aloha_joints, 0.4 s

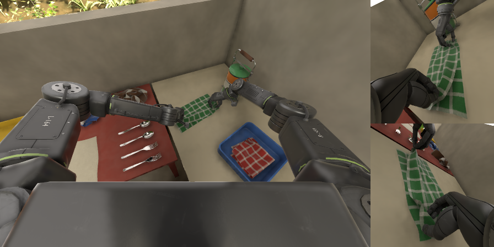R joints 63 27 -87 42 121 -51 -79, 606 -180 813, 0 1 -100, 30 95 1, 20, tips 13 21 104, 20 53 105, 5 54 105, -8 34 54, -17 33 49. L joints 76 27 -114 107 26 -59 90, 475 28 857, 0 0 -100, -96 29 0, 0, tips 14 -39 102, 20 -44 105, 6 -46 105, -9 -36 47, -18 -35 43. Torso joints 783. Base. Head 0 60. Camera 121 0 1436, 50 0 -87, 0 -100 0
[1.333, 0.478, -1.988, 1.869, 0.462, -1.029, 1.569, 0.00, 0.014, -0.039, 0.102, 0.020, -0.044, 0.105, 0.006, -0.046, 0.105, -0.009, -0.036, 0.047, -0.018, -0.035, 0.043, 1.093, 0.477, -1.512, 0.738, 2.115, -0.884, -1.376, 0.24, 0.013, 0.021, 0.104, 0.020, 0.053, 0.105, 0.005, 0.054, 0.105, -0.008, 0.034, 0.054, -0.017, 0.033, 0.049, 0.783, 0.000, 0.000, 0.000, 0.000, 1.046]

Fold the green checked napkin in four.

[1.363, 0.483, -1.978, 1.876, 0.502, -1.029, 1.547, 0.00, 0.014, -0.050, 0.097, 0.018, -0.038, 0.102, 0.005, -0.038, 0.101, -0.009, -0.036, 0.047, -0.018, -0.034, 0.043, 1.090, 0.473, -1.511, 0.730, 2.116, -0.885, -1.383, 0.25, 0.013, 0.019, 0.104, 0.020, 0.052, 0.105, 0.005, 0.054, 0.105, -0.008, 0.034, 0.053, -0.017, 0.033, 0.049, 0.783, 0.000, 0.000, 0.000, 0.002, 1.046]
